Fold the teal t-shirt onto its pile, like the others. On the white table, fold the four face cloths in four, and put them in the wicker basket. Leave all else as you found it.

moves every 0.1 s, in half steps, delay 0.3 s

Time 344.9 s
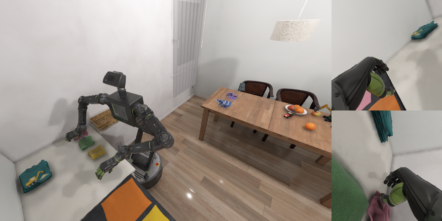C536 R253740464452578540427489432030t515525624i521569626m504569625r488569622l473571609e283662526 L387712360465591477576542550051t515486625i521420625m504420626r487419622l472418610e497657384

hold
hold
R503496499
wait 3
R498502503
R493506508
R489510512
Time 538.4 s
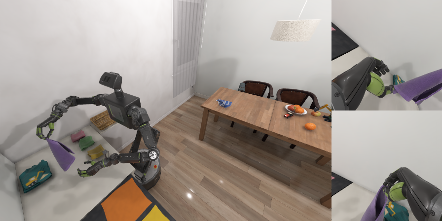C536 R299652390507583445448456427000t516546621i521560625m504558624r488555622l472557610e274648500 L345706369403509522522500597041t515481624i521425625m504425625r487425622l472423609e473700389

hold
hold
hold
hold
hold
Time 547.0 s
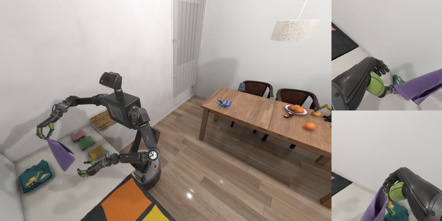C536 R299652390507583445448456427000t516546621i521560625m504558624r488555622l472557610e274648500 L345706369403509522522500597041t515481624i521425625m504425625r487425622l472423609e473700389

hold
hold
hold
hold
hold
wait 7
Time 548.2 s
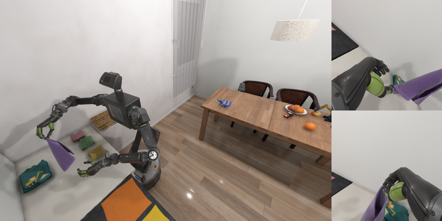C536 R299652390507583445448456427000t516546621i521560625m504558624r488555622l472557610e274648500 L345706369403509522522500597041t515481624i521425625m504425625r487425622l472423609e473700389

hold
hold
hold
hold
hold
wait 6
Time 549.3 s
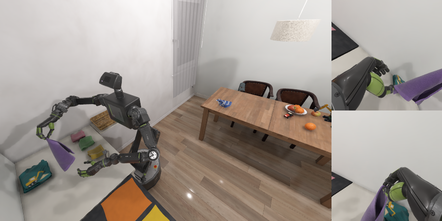C536 R299652390507583445448456427000t516546621i521560625m504558624r488555622l472557610e274648500 L345706369403509522522500597041t515481624i521425625m504425625r487425622l472423609e473700389

hold
hold
hold
hold
hold
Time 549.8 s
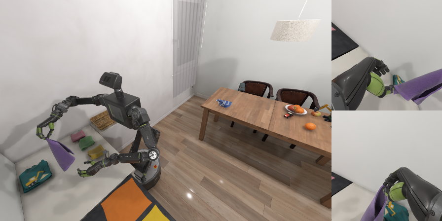C536 R299652390507583445448456427000t516546621i521560625m504558624r488555622l472557610e274648500 L345706369403509522522500597041t515481624i521425625m504425625r487425622l472423609e473700389

hold
hold
hold
hold
hold
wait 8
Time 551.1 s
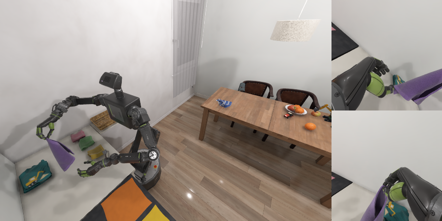C536 R299652390507583445448456427000t516546621i521560625m504558624r488555622l472557610e274648500 L345706369403509522522500597041t515481624i521425625m504425625r487425622l472423609e473700389

hold
hold
hold
hold
hold
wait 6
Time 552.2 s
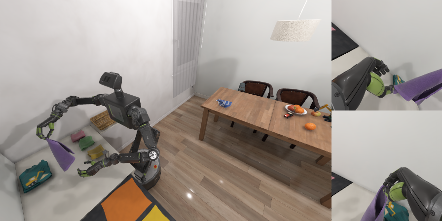C536 R299652390507583445448456427000t516546621i521560625m504558624r488555622l472557610e274648500 L345706369403509522522500597041t515481624i521425625m504425625r487425622l472423609e473700389

hold
hold
hold
hold
hold
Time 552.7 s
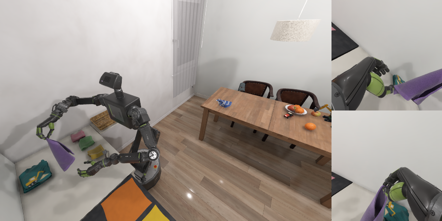C536 R299652390507583445448456427000t516546621i521560625m504558624r488555622l472557610e274648500 L345706369403509522522500597041t515481624i521425625m504425625r487425622l472423609e473700389

hold
hold
hold
hold
hold
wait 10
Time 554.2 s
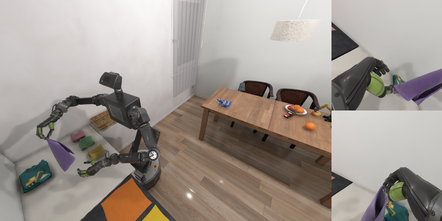C536 R299652390507583445448456427000t516546621i521560625m504558624r488555622l472557610e274648500 L345706369403509522522500597041t515481624i521425625m504425625r487425622l472423609e473700389

hold
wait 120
L493496512501498498500e491506504
L484496523t500498500i500501500r500501500e482516508
L474494536502496497500t500499500m500501500e471526513
L468494544502494497500l500501500e463534520
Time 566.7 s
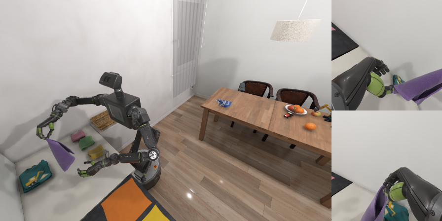C536 R299652390507583445448456427000t516546621i521560625m504558624r488555622l472557610e274648500 L345706369403509522522500597041t515481624i521425625m504425625r487425622l472423609e473700389

L465492549502494497500t500495500i500503500m500502500e458538529
L464494551503496495500t500500501i500501500m501500500r500501500l500502500e454540536
L463494548503496495500t500494499i500504499m500502499
L465494549503494495500t500501500i500501500m500501500r500502500
L465494549503494495500l500501500
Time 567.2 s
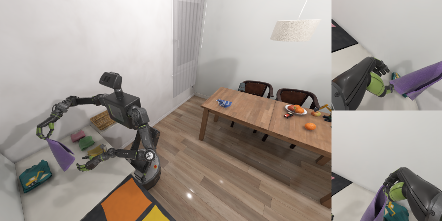C536 R299652390507583445448456427000t516546621i521560625m504558624r488555622l472557610e274648500 L337705379402512518518497598036t515478624i521427625m504427625r487426622l472424609e465707393

L466494547503494495500t500501500i500499500m500499500
L473496538m500501500e457512514
L481496528501498498500
L492496514
hold
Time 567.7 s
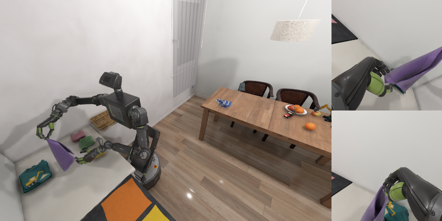C536 R299652390507583445448456427000t516546621i521560625m504558624r488555622l472557610e274648500 L327705392402516514513493599035t515478624i521429625m504427625r487428622l472425609e452714401

L503498499500500500500
Lt500501500
hold
L503498502
hold
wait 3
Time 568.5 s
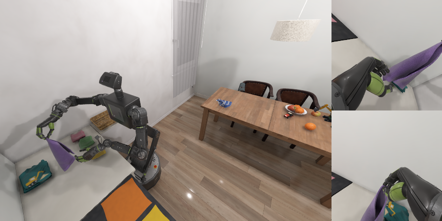C536 R299652390508583445448456427000t516546621i521560625m504558624r488555622l472557610e274648500 L325704395402517514513493599034t515478624i521428625m504428625r487428622l472425609e448715402

hold
L496498502
L488498505
L482496508
L476496509
L473496510
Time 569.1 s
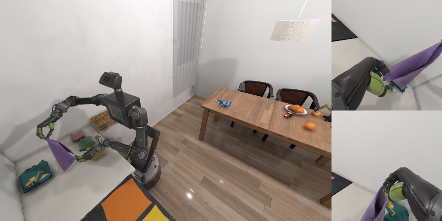C536 R299652390507583445448456427000t516546621i521560625m504558624r488555622l472557610e274648500 L324705395402517514513493599034t515478624i521428625m504428625r487428622l472425609e447716403

L475496511e470500504
L476496514e470500504
L478498515e470502508
L478498517e472504512
L482498519e474502513
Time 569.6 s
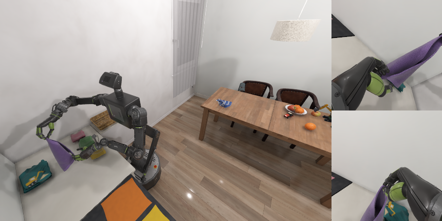C536 R298652390507583445448456427000t516546621i521560625m504558624r488555622l472557610e274648500 L317704397402517514513493599034t515478624i521428625m504428625r487428622l472425609e440716404

L486498517
L490498513
L496498507
hold
hold
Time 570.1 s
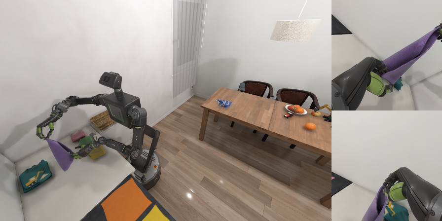C536 R298652390507583445448456427000t516546621i521560625m504558624r488555622l472557610e274648500 L311704402402517514513493599034t515478624i521428625m504428625r487428622l472425609e434717407

hold
hold
hold
hold
L504498500
hold
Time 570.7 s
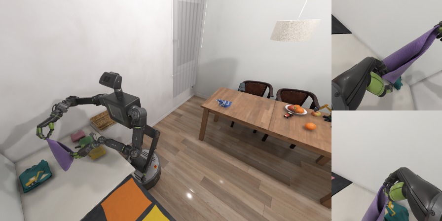C536 R299652390508583445448456427000t516546621i521560625m504558624r488555622l472557610e274648500 L311704402402517514513493599034t515478624i521428625m504428625r487428622l472425609e433717408

hold
hold
hold
hold
L501498498t500499500r500505500l500506500
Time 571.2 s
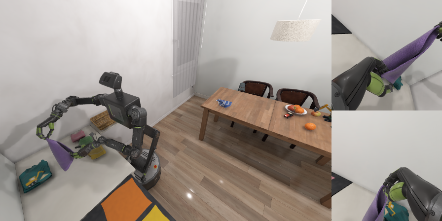C536 R299652390508583445448456427000t516546621i521560625m504558624r488555622l472557610e274648500 L311704402402517514513493599034t515478624i521428625m504428625r487428622l472425609e433717408

L499498497t501493499i500503500m500502500
Lt500496500i500504500m500505500r500505500
L500498500r500505500l500505500
L501498498t499498501i500504500m500505500
L501496498t500492500i500504500m500505500r500505500l501505500
L502496497t500497500m500505500r500504500
L502498497t500496500i500505500m500505500r500505500l500505500
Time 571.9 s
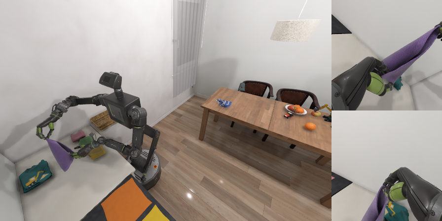C536 R299652390507583445448456427000t516546621i521560625m504558624r488555622l472557610e274648500 L310704402402517514513493599026t515474624i521432625m504432625r487434622l472432609e433717408

L502498497t500497500m500505500r500504500
L502498497i500504500m500505500r500505500l500504500
L503498495t500496500i500504500m500505500r500505500l500505500
Lt500496500i500504500m500505500r500505500
Lt500496500i500504500m500505500r500505500l500505500
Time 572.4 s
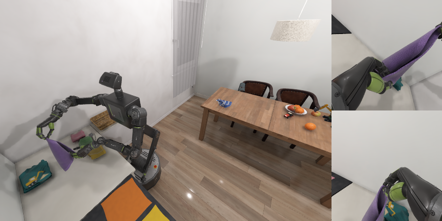C536 R299652390507583445448456427000t516546621i521560625m504558624r488555622l472557610e274648500 L310704401402517514513493599014t515468624i521438625m504440625r487441622l472439609e432717407

Lt500496500i500504500m500505500r500505500l500505500
Lt500496500i500504500m500505500r500506500l500505500
Lt500496500i500505500m500505500l501505500
Lt500494500i500505500m500506499
Lt500493500i500506500
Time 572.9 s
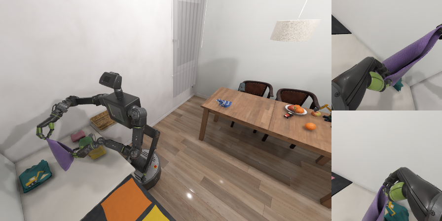C536 R299652390508583445448456427000t516546621i521560625m504558624r488555622l472557610e274648500 L310704400402517514513493599002t515463624i521444625m504447626r487448622l472446609e432717407

Lt500496499i500506499l500501500
Lt500490497i499505498
Lt500481494i498509497m501507497
Lt501473490i498512495m501508496
Lt502471489i499513495m501509496
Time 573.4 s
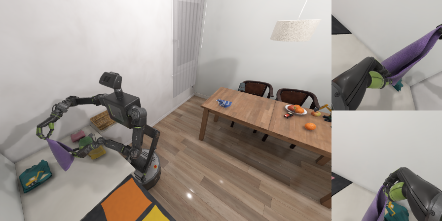C536 R299652390508583445448456427000t516546621i521560625m504558624r488555622l472557610e274648500 L310704400402517514513493599000t516463626i522448626m504450627r487453622l473451609e432717407

L503498499i499514494
hold
hold
hold
hold
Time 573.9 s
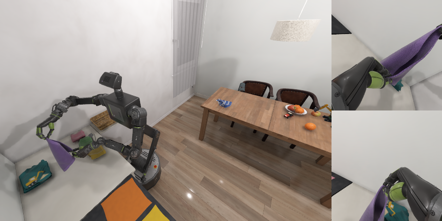C536 R299652390508583445448456427000t516546621i521560625m504558624r488555622l472557610e274648500 L310704400402517514513493599000t517461626i522448626m503452626r487453622l472451609e432717407

hold
hold
hold
hold
hold
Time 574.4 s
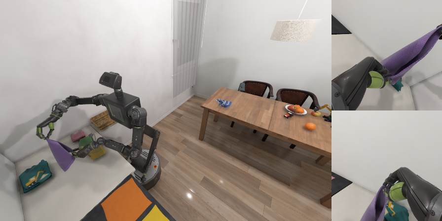C536 R299652390508583445448456427000t516546621i521560625m504558624r488555622l472557610e274648500 L310704400402517514513493599000t516460626i522447626m503452626r487453622l472451609e432717407

hold
hold
hold
hold
hold
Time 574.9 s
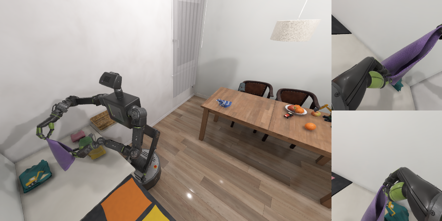C536 R299652390508583445448456427000t516546621i521560625m504558624r488555622l472557610e274648500 L310704400402517514513493599000t516460626i522447626m503452626r487453622l472451609e432717407

hold
hold
hold
hold
hold
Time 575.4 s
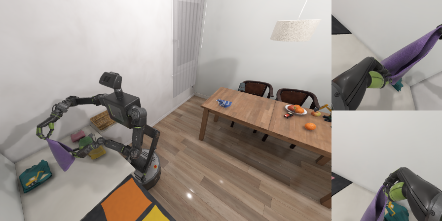C536 R299652390508583445448456427000t516546621i521560625m504558624r488555622l472557610e274648500 L310704400402517514513493599000t516460626i522447626m503452626r487453622l472451609e432717407

hold
hold
hold
hold
hold
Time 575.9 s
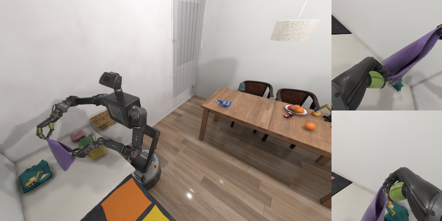C536 R299652390508583445448456427000t516546621i521560625m504558624r488555622l472557610e274648500 L310704400402517514513493599000t516460626i522447626m503452626r487453622l472451609e432717407

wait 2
R503498502501504498500 L509496496497500498500
R503498502503510495500 L515494490494502494500
R505498503503516490500 L523490484491504492500
R507500504504520489500 L529488478488506489500e523478456
R507502504504522489500 L532488477486506488500e524474451
R504502505506524490500 L531488479486504488500e523474456
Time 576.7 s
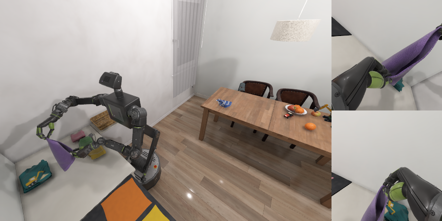C536 R298652390507583445445458428000t516546621i521560625m504558624r488555622l472557610e274647499 L311704399403519514513495599000t516460626i522447626m503452626r487453622l472451609e434716405

R503504506507524488500 L528488479486504488500
R504502505505522487500 L526486478486506488500
R504504505505522487500 L526486478486506488500
R504504505505522487500 L526486478486506488500
R505504503505522487500 L525484480486506488500
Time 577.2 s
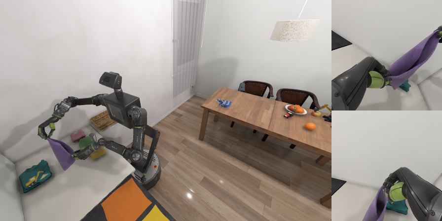C536 R299653392506585448427468439000t516546621i521560625m504558624r488555622l472557610e274646493 L319702393406532515517505598000t516460626i522447626m503452626r487453622l472451609e440710394

R504504505506522490500 L525484480486506488500
R506506506506522490500 L524484482485506489500
R506508506505522487500 L523484481485506489500
R504508505505522487500 L522484483486506488500
R502508504505524487500 L521484480486504488500e514462469
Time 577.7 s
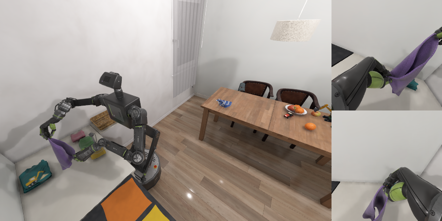C536 R299655393505587451413480455000t515546621i521559625m504558624r488555622l472557610e276645486 L325699387412545515524515596000t516460626i522447626m503452626r487453622l472451609e445702385

R504508505507522488500 L520484482486504488500
R504508505507522488500e506490478 L520484482486506488500e508478486
R504506505504522489500e505482484 L519482483486506488500e514464476
R503508506504522489500e504478489 L518482485486506488500
R503508506505522487500t502511496e503478490 L517480482486506488500
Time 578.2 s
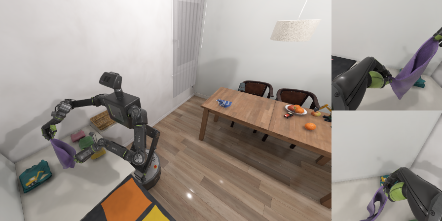C536 R300658394506589454404493473000t515546621i521559625m504558624r488555622l472557610e277645479 L331696382418556513531524592000t516460626i522447626m503452626r487453622l472451609e450693377

R503510506505522487500e506474490 L516484484486506488500
R504510505505522487500r500499500e505474491 L516484484486504488500
R503510506507522488500m500495498l500499500e506478490 L516482484486504488500
R501508505505522487500i500489496e508472491 L515478486485506489500
R501510505505524487500e507474492 L515482486486506488500
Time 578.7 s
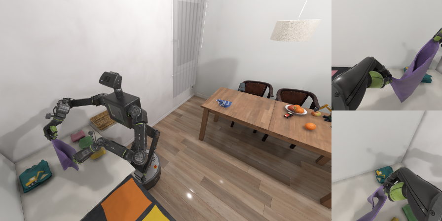C536 R300661395507590457400505494000t515546621i521559625m504558624r488555622l472557610e278639476 L336692377426567509539531587000t516460626i522447626m503452626r487453622l472451609e453684371

R503510506504522489500t503511495e508476491 L512480486486506488500
R504510505504522489500e508478491 L512478486486506488500
R502512504505522487500e508480491 L512480486486506488500
R501512505505522487500e507482492 L511480485486504488500
R502512508505522487500e507478495 L511478485486504488500
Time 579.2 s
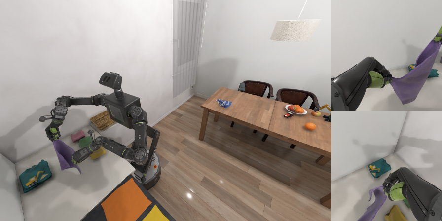C536 R300664396509591460403516515000t515546621i522559625m503557624r488554622l472556610e280632474 L340688372435576504547536580000t517460626i522447626m503453626r487453622l472451609e455675368

R503512506505522487500e508478493 L510478487486506488500
R503510506505522487500e508480493 L509476489486506488500
R501510505504522489500e508480493 L506476490486506488500
R501512505504522489500e508480493 L506476490485506487500
R501514505505522487500e508482493 L506476490485504487500
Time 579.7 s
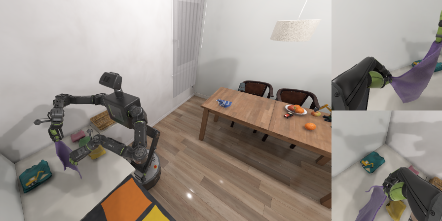C536 R301668397512592462411527536000t515546621i522559625m503557624r488554622l472556610e282627472 L343683368444583497556540573000t517460626i522447626m503453626r487453622l472451609e456667365

R501514505505522487500e508482493 L503476490486504488500
R502512508505522487500e507484495 L502476492487506490500
R501510505503518490500e505492496 L501478494489504491500
R501508505504512493500 L502484497492502493500
R502502504502506497500 L500490500496502495500
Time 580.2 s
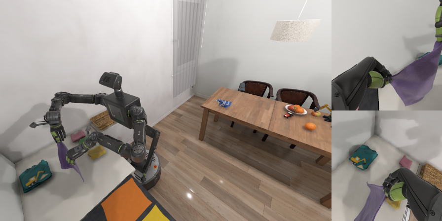C536 R301672398515592464424534555000t515546621i522559625m503557624r488554622l472556610e284622471 L344677364454588488564542565000t517460626i522447626m503453626r487453622l472451609e455659363

R501498503
hold
hold
hold
hold
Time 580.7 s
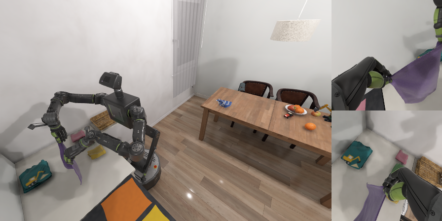C536 R301674399516592464432537563000t515546621i522559625m503557624r488554622l472556610e285621470 L344674363459590484568542560000t517460626i522447626m503453626r487453622l472451609e454655362

L501498503
hold
hold
hold
hold
